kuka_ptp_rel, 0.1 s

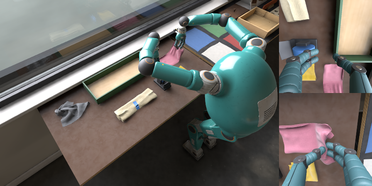R joints 111 46 -72 84 -88 89 -29, 566 -71 92, 0 3 -100, 2 -100 -3, 0, tips 0 -8 144, 12 8 146, -12 9 146. L joints 123 78 -91 106 -75 81 51, 508 243 134, 0 -1 -100, 100 -1 0, 37, tips 0 28 146, 12 -26 147, -12 -26 147. Torso joints 375. Base. Camera -252 902 1119, 49 -34 -80, -59 -80 -2

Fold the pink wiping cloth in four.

R: PTP_REL {A1 0.24, A2 -0.51, A3 0.00, A4 -0.33, A5 0.03, A6 0.12, A7 0.22}
L: PTP_REL {A1 -0.08, A2 0.31, A3 0.02, A4 0.06, A5 -0.02, A6 0.03, A7 -0.25}
L: GRIP(37.3)
